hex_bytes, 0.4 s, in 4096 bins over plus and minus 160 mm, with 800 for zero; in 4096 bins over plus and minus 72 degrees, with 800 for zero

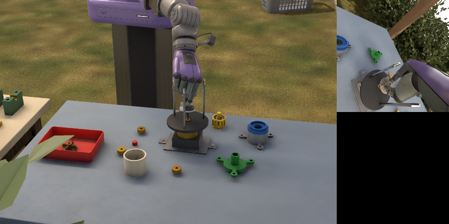R 39 625 1236, -20 98 -6, 24 -1 -97, 0, tips 16 37 122, 16 61 122, 7 33 70, -8 29 64, -17 31 56. Base. Camera 1561, -1 47 88, 100 2 0

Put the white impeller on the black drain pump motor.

80F80984D7F07DF803FF5800800800800800800800800800800800800800800800800800800
